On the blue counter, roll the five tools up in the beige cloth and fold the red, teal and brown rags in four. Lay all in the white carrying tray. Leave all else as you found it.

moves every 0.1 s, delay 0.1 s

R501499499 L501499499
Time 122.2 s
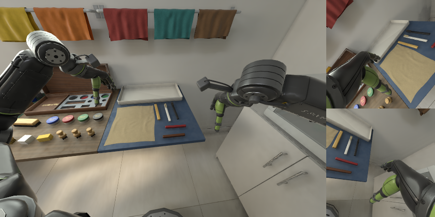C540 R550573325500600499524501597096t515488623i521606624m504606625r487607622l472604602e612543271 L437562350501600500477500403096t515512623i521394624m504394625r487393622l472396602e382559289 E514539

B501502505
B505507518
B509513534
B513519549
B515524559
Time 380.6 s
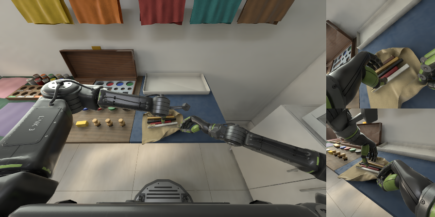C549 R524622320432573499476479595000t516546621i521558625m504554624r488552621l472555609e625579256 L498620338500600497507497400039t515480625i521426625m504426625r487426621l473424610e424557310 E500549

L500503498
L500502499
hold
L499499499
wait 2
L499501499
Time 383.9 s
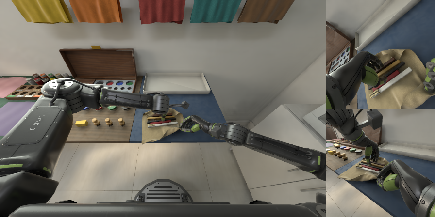C549 R524621320432573499476479595000t516546621i521558625m504554624r488552621l472555609e625578256 L498621343500600497507497400029t515475625i521431626m504431625r487430621l473431610e425556311 E500549

L499496506501500500500t500498499i500502499m499500500r500505500
L498498510502499500500t500493499i500504499m500501500
L499499513502499500500t500499500i500502500
L499500514503500500500t500495499i500503500m500502500
L499499511503500500500t501492498i500504499m500503499
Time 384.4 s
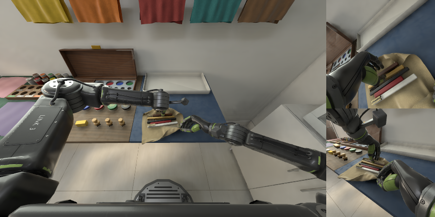C549 R524621320432573499476479595000t516546621i521558625m504554624r488552621l472555609e625578256 L498620348500600499508499400020t515469624i521437625m504433625r487435621l473432610e425556311 E500549

L498500508502500500500t500502500i500498500m500502500
L499501504
L499503501
L499503499
L499504499
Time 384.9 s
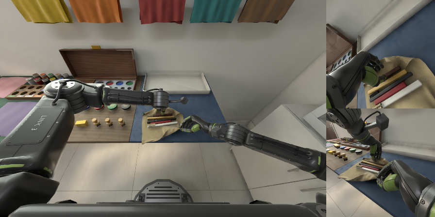C549 R524621320432573499476479595000t516546621i521558625m504554624r488552621l472555609e625578256 L498621352500600501507501400020t515471624i521435625m504435625r487435621l473432610e426557311 E500549

L499504500
L499503500
L499502500
L499501500
L499501500
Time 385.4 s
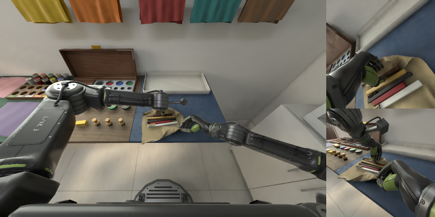C549 R524621320432573499476479595000t516546621i521558625m504554624r488552621l472555609e625578256 L498623352500600501507501400021t515471624i521435625m504435625r487435621l473432610e426558311 E500549

L499502500t500500501
hold
Lt500500501
hold
hold
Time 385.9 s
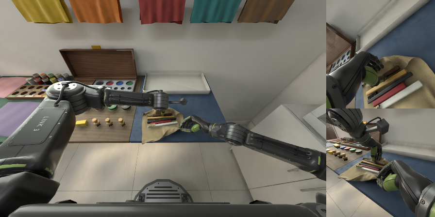C549 R524621320432573499476479595000t516546621i521558625m504554624r488552621l472555609e625578257 L498623352500600501507501400021t514471625i521435625m504435625r487435621l473432610e426559311 E500549

Lt501501500
hold
Lt502502500
hold
Lt501503501
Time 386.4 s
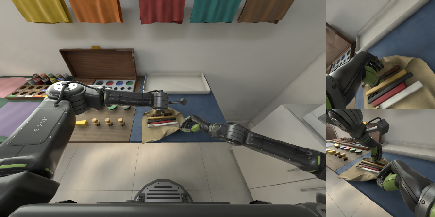C549 R524621320432573499476479595000t516546621i521558625m504554624r488552621l472555609e625578257 L498623353500600501507501400020t515470624i521435625m504435625r487435621l473432610e426559311 E500549

hold
hold
hold
hold
L499502499
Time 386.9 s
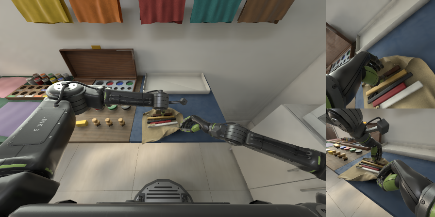C549 R524621320432573499476479595000t516546621i521558625m504554624r488552621l472555609e625578257 L498623353500600501507501400021t515471624i521435625m504435625r487435621l473432610e426559311 E500549

hold
L499503499
L499504500t501503500
L499505500
hold
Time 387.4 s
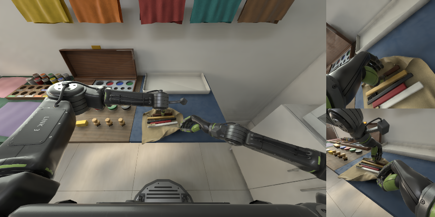C549 R524621320432573499476479595000t516546621i521558625m504554624r488552621l472555609e625578257 L498624353500600501508501400021t515471624i521435625m504435625r487435621l473432610e426559311 E500549

L499505499t500502501
hold
L499504500t500499500
L499501500t500499500e501498500
Lt500498499
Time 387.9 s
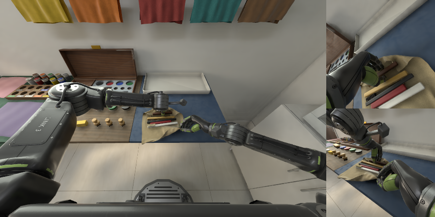C549 R524621320432573499476479595000t516546622i521558625m504554624r488552621l472555609e625578256 L498626353500600501507501400023t515473625i521435625m504435625r487435621l473432610e426560311 E500549

hold
hold
hold
Lt500496500i500504500m500505500r500504500l500506500
hold
Li500504500m500505500r500504500l500506499
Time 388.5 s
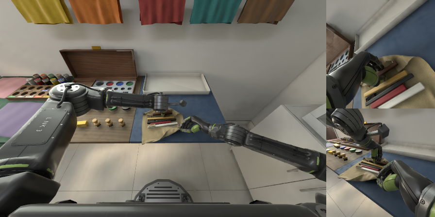C549 R524622320432573499476479595000t516546621i521558625m504554624r488552621l472555609e625579256 L498627353500600501507501400017t516470624i521437625m504438625r487437621l472436610e426560311 E500549

Lt499497500i500504500m500505500r500504500l500506499
Lt499497500i500504500m500505500r500504500l500506500
Lt500502500i500505500m499500500r500504500
Lt500498500i500501500m500501500r500506500l500503500
Lt500492498i500503499m500503499l500502500
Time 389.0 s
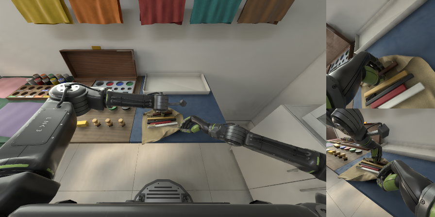C549 R524622320432573499476479595000t516546622i521558625m504554624r488552621l472555609e625579256 L498627353500600501507501400013t515469625i521442626m504442626r487443621l472444609e426560311 E500549

Lt501487497i500505498m500504498
Lt501486496m500504498r501502499l500501500
Li499506498r501502499
hold
hold
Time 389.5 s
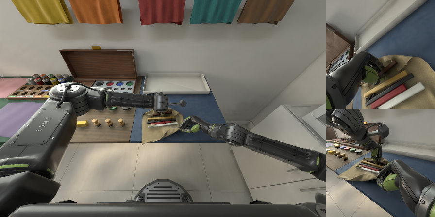C549 R524622320432573499476479595000t516546622i521558625m504554624r488552621l472555609e625579256 L498627353500600501507501400010t516467624i521442625m504444625r488446622l472446609e426560311 E500549

Lr500501500
hold
hold
L499496499
L500493499
L500490499
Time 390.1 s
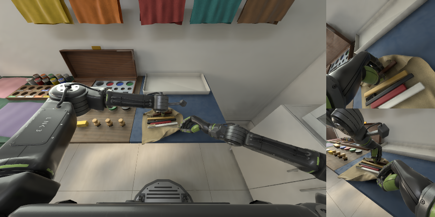C549 R524622320432573499476479595000t516546622i521558625m504554624r488552621l472555609e625579256 L497626353500600501507501400010t516467624i521442626m504444625r487446622l472446609e426560311 E500549

L499490499
L499490497501499500500
L499491494
L499491491500499500500
L498492489500498500500
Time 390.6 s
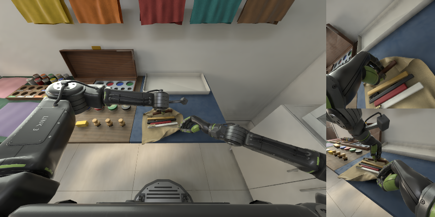C549 R524622320432573499476479595000t516546622i521558625m504554624r488552621l472555609e625579256 L498622352500600502508502400010t516467624i521442626m504444625r487446622l472446609e426558311 E500549

L499493487500498499500
L499495487500498499500
L498498488500498500500e500498500
L499500488e503497501
L499501488500498500500
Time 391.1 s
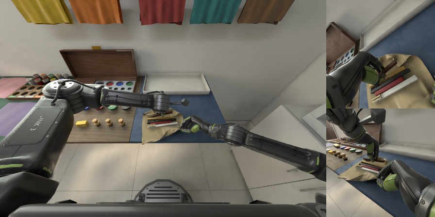C549 R524622320432573499476479595000t516546622i521558625m504554624r488552621l472555609e625579256 L497620346500600502512502401010t516467624i521442626m504444625r487446622l472446609e425557311 E500549

L499501488499498500500
L500500489500498500500t500488497r500502499
L499502489500498500500
L499502491
L499501493500499500500
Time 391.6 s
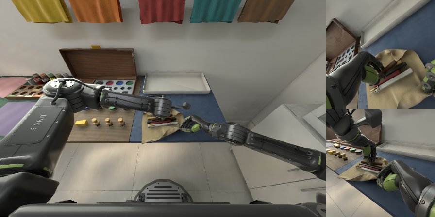C549 R524620320432573499476479595000t516546622i521558625m504554624r488552621l472555609e625578256 L497619340500600502515502401010t516467625i521442626m504444625r487446622l472446609e426556311 E500549

hold
hold
hold
L499499499500504500500
L500500499500509500500
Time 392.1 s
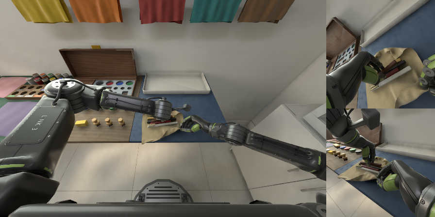C549 R524620320432573499476479595000t516546622i521558625m504554624r488552621l472555609e625578256 L497620338500600502516502401010t516467625i521442626m504444625r487446621l472446609e426557311 E500549

L499501499500510500500
L499501498500509500500
L500501499
L500501499
L499501499
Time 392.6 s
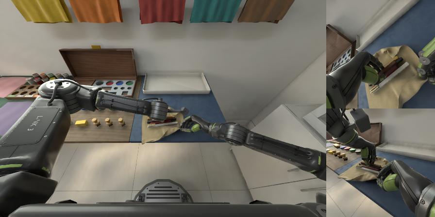C549 R524620320432573499476479595000t516546622i521558625m504554624r488552621l472555609e625578256 L498621338500600502502502400010t516467625i521442626m504444625r487446621l472446609e423557310 E500549

L499501499t499491497i500505498m500503499r500501500
Lt500497499i500502499m500501499
Lt500501500i500499500m500499500r500499500l500499500
Lt500503500i500497500m500497500r500497500l500496500
Lt500504500i500495500m500495500r500496500l500495500
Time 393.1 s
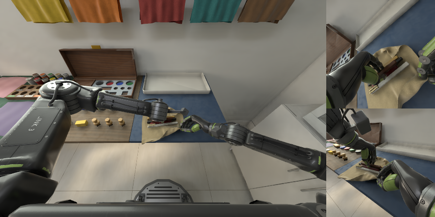C549 R524620320432573499476479595000t516546622i521558625m504554624r488552621l472555609e625578256 L498622338500600502502502400012t516468625i521441625m503443625r487446622l472446609e423557310 E500549

Lr500496500l500496500
Lt500501500m500496500r500495500l500496500
Ll500497500
hold
hold
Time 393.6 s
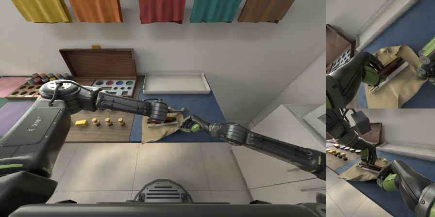C549 R524620320432573499476479595000t516546622i521558625m504554624r488552621l472555609e625578256 L498622338500600502502502400020t516472625i521436625m503437625r487439622l472439609e423557310 E500549

hold
hold
hold
hold
Lr500498500l500495500
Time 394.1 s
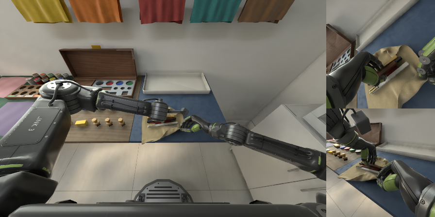C549 R524620320432573499476479595000t516546622i521558625m504554624r488552621l472555609e625578256 L498622338500600502502502400020t516471625i521436625m503437625r487439622l472438609e423557310 E500549

Lt500499500i500501500l500496500
Lt499499500
L499495499
L499491499
L499488499t500499500
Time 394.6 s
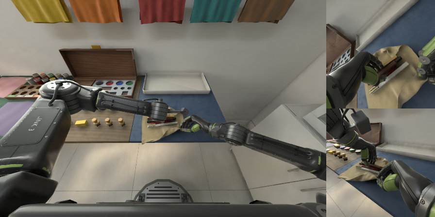C549 R524620320432573499476479595000t516546622i521558625m504554624r488552621l472555609e625578256 L498621338500600502502502400019t515471625i521437625m503437625r487437622l472434609e423557310 E500549

L499488499500501500500t500505500i500494500m501494500r500494500l501494500
L497490497500502500500t500506500r500493500l501493500
L494492494500504500500i500495500
L490492491500508500500m500498500l500498500
L488493488500511500500e480491494
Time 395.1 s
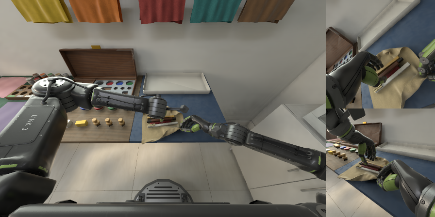C549 R524621320432573499476479595000t516546622i521558625m504554624r488552621l472555609e625578256 L496616337500600502499502400030t515476625i521431625m504431625r487430622l473428609e420554310 E500549

L486494485500512500500
L485495483500513500500
L486496485500513500500
L487497486500512500500
L489499488500512500500
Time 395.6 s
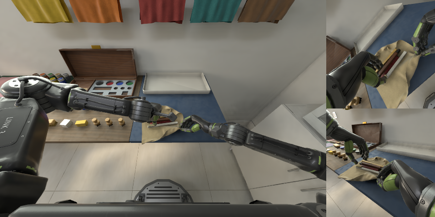C549 R524620320432573499476479595000t516546622i521558625m504554624r488552621l472555609e625578257 L490613330500600502476502403031t515476625i521431625m504430625r487430622l473428609e408551305 E500549

L491501489500511500500
L492502489500510500500
L492504488500510499500
L492506489500511499500
L492506489500511499500e486499489
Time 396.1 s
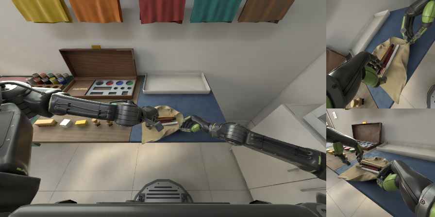C549 R524620320432573499476479595000t516546622i521558625m504554624r488552621l472555609e625578257 L485614324500600502457502410031t515476625i521431625m504430625r487430622l473428609e398551299 E500549

L492506490501510499500
L493507490501510499500
L493508490501510499500
L494507491501509499500
L495506492500508500500
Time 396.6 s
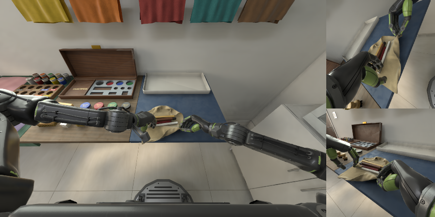C549 R524620320432573499476479595000t516546622i521558625m504554624r488552621l472555609e625578257 L481619319502600504439504420031t515476625i521431625m504430625r487430622l473428609e391552293 E500549

L495505493500507500500
L496504494501506499500
L497503495501504499500
L498502496500502500500
hold
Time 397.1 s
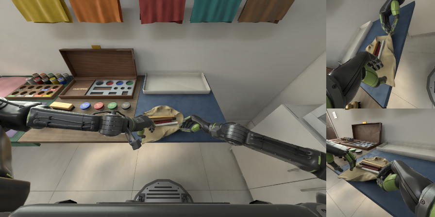C549 R524620320432573499476479595000t516546622i521558625m504554624r488552621l472555609e625578257 L479622316504600504430506428031t515476625i521431625m504430625r487430622l473428609e387553289 E500549

hold
hold
hold
L499501500
L499504500
L499506499
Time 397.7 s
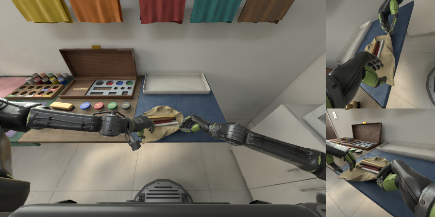C549 R524620320432573499476479595000t516546622i521558625m504554624r488552621l472555609e625578257 L479623315503600504430505429031t515476625i521431625m504430625r487430622l473428609e387554289 E500549

L499506499
L499506499
L500505499
L500503499
L500503499
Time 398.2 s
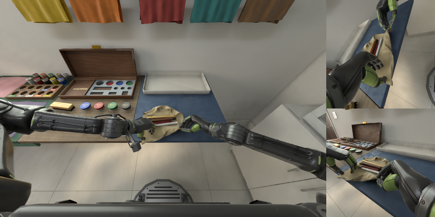C549 R524620320432573499476479595000t516546622i521558625m504554624r488552621l472555609e625578257 L479626316503600504430505429031t515476625i521431625m504430625r487430622l473428609e387556289 E500549

hold
L499503499
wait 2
Lt501496500i500502500r500506500l500506500
Lt501491498i500505499m500502499
Lt502485496i500508498m500504499
Lt502483496i500508498m500505499r501502500l500502500
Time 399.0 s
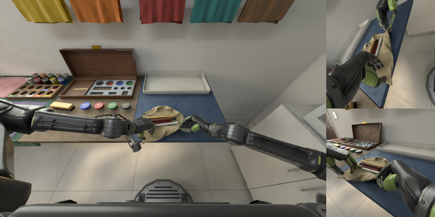C549 R524620320432573499476479595000t516546621i521558625m504554624r488552621l472555609e625578257 L479626316503600504430505429027t514473624i521433625m504431625r487434622l472432609e387556289 E500549

Lr500502500
Lt500497500m500502500r500503500l500502500
Lt500503502i500500501r500503500l500503500
Lt499506502i500499501r500503500l500503500
Lt500499500i500502500m500502500r500503500l500503500
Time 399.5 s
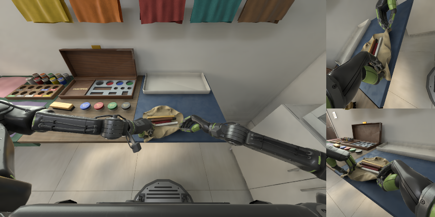C549 R524620320432573499476479595000t516546622i521558625m504554624r488552621l472555609e625578257 L479627315504600504430505429007t516460622i521440624m504436624r487439622l472437609e387557289 E500549

Lt501494498i500505499m500504500
Ll500502500
Lt500496499m500503500r500501500l500502500
Lt500495498i500503499m500503499r500502500l500502500
Li500504499l500502500
Lt500494498r500502500
Li500505499
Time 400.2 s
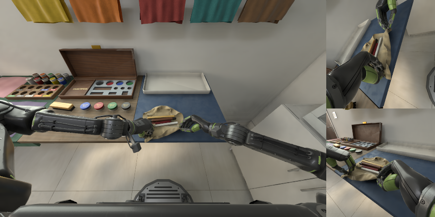C549 R524620320432573499476479595000t516546622i521558625m504554624r488552621l472555609e625578257 L479627315504600504430505429000t516456621i521443624m504441623r487443622l472441609e387557289 E500549

Lm500501500l500501500
Lm500502500r500501500
Lt501494498i499506498l500501500
Lm500502500r500501500
Lt501493498l500501500
Lm500502500r500501500
Li500507498l500501500
Lt501493497r500501500l500501500
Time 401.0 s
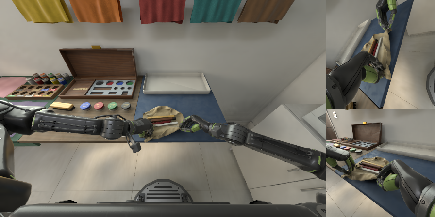C549 R524620320432573499476479595000t516546622i521558625m504554624r488552621l472555609e625578257 L479627315504600504430505429000t515455621i520443624m504443624r487445622l472443609e387557289 E500549

Lt501492497m500502499r500501500l500501500
R500498500500500499500 L499499500499501500500r500501500
R500496502500499497500 L498497501498502501500i500508498l500501500
R499495503500498495500 L498494503497503502500r500501500
R499494504499498493500 L498491504497504502500
R499493504499497493500 L497490504496504502500t502494498m500502500r500501500l501501500
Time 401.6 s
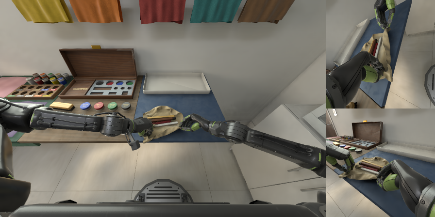C549 R524620321435576498474480594000t516546622i521558625m504554624r488552621l472555609e625577259 L478626316502600501428502430000t515452620i521446625m504445623r487447622l472445609e387554289 E500549

R499493505499497493500 L496491505496504502500
R499494505498497494500 L497492505495505501500t501506504i500503501m500502502r500506500l500506500
R499494505498497494500 L497493505494505500500t500505504r500502500l500503500e503480502
R499495506497497494500 L497494506493505499500i500505500m500503501l500501500
R499495507496496494500 L496494508493505499500t501498499i499506498m500502499l500498500
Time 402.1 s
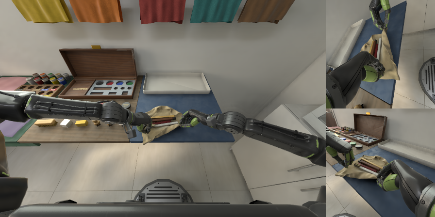C549 R524617324445583492467487593000t516546621i521558625m504554624r488552621l472555609e624574265 L477622318500600492422495437000t514456624i522446626m504446625r487451622l472449610e389545290 E500549

R499496506496497495500 L497495506494504500500t502489496i499509497m500504498
Lt502492498i499506498m500502499
L499498499499500500500t501496499i500504499m500501500
Lt501497499
L500499499t501498499i499504499
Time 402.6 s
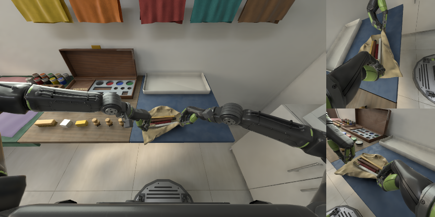C549 R524616326451586486463494593000t516546621i521558625m504554624r488552621l472555609e622572270 L476620320500599483419490442000t514456624i521448626m504448625r487449622l472447610e390541291 E500549

hold
Li500502499
Li500502499
hold
Lt501497499
hold
Li500499500
Li500499500
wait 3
Li501499500
hold
Lt501497499
hold
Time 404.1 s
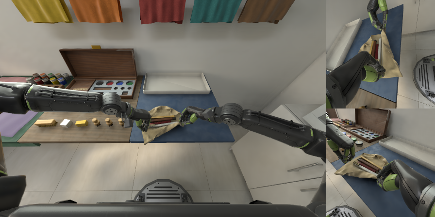C549 R524616326451586486463494593000t516546621i521558625m504554624r488552621l472555609e622572270 L476620321500599483419490442000t513459624i522451625m504449625r487449622l472447610e390541291 E500549

hold
hold
hold
hold
hold
hold
hold
Li500498500
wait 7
Lt500497498
hold
hold
L499499499t501496499i501497501
L497499497503500499500t501499500i501493502m500498500r500497500l500498500
L495499494506499497500t501509501i502488502m500491501r500489501l499494500
L493499492509498495500t500520501i501482502m500482501r500485500l499485500
L492499491510498494500t500520500i500481499m500486499r500482500l500485500
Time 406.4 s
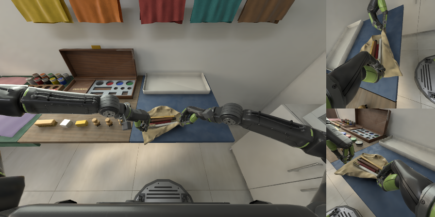C549 R524616326451586486463494593000t516546621i521558625m504554624r488552621l472555609e622572270 L475620320502599488419494441000t514460624i522446627m504446625r487445622l472445609e388542288 E500549

L492499490511498494500i499484499m500488500r500489499l501488500
L493499490511498494500i499489498m500494500r500493499l501491500
L494499490510498494500t501501500i499496498
L496500491510498494500i499500499
L497501491509498493500
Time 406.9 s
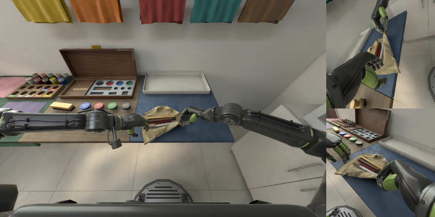C549 R525616326451586486463494593000t516546621i521558625m504554624r488552621l472555609e622572270 L471620316513599508422515439038t514480624i522425626m504428625r487428621l472426610e377552276 E500549

L498501491508498492500t501499501i500501500
L499502491508498492500
L500503490508498492500
L500504490507498492500i500501500
L499505490507498491500
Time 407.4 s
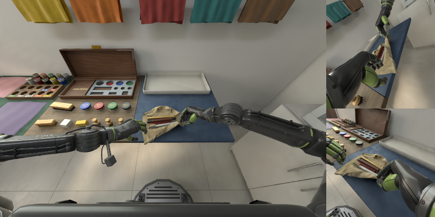C549 R525616326451586486463494593000t516546621i521558625m504554624r488552621l472555609e622572270 L471621312526594524429535440037t515479625i521427626m504428625r487427621l472425610e372562264 E500549

L499506491506498492500
L500507492506499493500
L500506494505499494500
L500505495504499495500
L501505497504500496500
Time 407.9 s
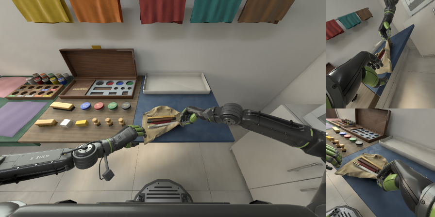C549 R525616326451586486463494593000t516546621i521558625m504554624r488552621l472555609e622572270 L471624309538586535436551442036t515479625i521428626m504428625r487427621l472425610e370570254 E500549

L501505497504500496500
L502505497503500497500
L502505498502500498500
L502504498502500498500
L501503498
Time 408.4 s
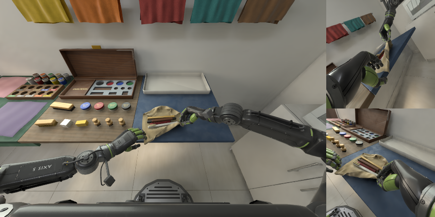C549 R525616326451586486463494593000t516546621i521558625m504554624r488552621l472555609e622572270 L472627308543581540440559445036t515479625i521428626m504428625r487427621l472425610e370575250 E500549

hold
hold
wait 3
L501499500
hold
hold
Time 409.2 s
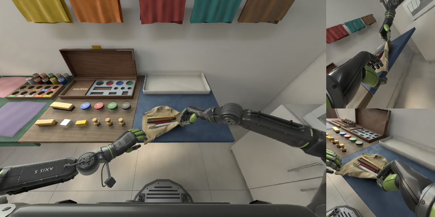C549 R525616326451586486463494593000t516546621i521558625m504554624r488552621l472555609e622572270 L472628307544580541441560446036t515479625i521428626m504428625r487427621l472425610e371576250 E500549

hold
L502500502
L503500504
L504500505
L505500504
L506500502
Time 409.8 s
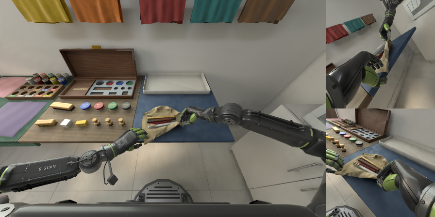C549 R525616326451586486463494593000t516546621i521558625m504554624r488552621l472555609e622572270 L474628309544580541441560446036t515479625i521428626m504428625r487427621l472425610e371578251 E500549

L508499501e503503508
L509499501e503503510
L509499500
L508499499
L506499500500500499500
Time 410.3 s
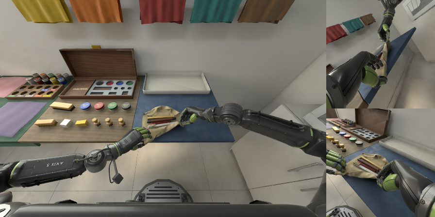C549 R524616326451586486463494593000t516546621i521558625m504554624r488552621l472555609e622572270 L478629310544580540441560446036t515479625i521428626m504428625r487427621l472425610e373580255 E500549

L504499500
hold
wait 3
L500498499t500495499i500503500m500501500r500507500l500507500
L500498498t501487497i500507498m500503499
L500498498t501481495i499510498m500505499
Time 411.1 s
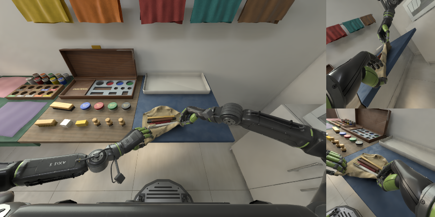C549 R524616326451586486463494593000t516546621i521558625m504554624r488552621l472555609e622572270 L479628310545580540441560446035t515478625i521429626m504428625r487429621l472427610e374581257 E500549

L500498498t501482495i499509498m500506499r500502500l500503499
L500497499t500491498i500505499r500502500
L500497499t499500501i500500501m500502500r500503500l500503500
Lt498505502i500498501r500504500l500503500
L500498499t498504502i500499501l501503500
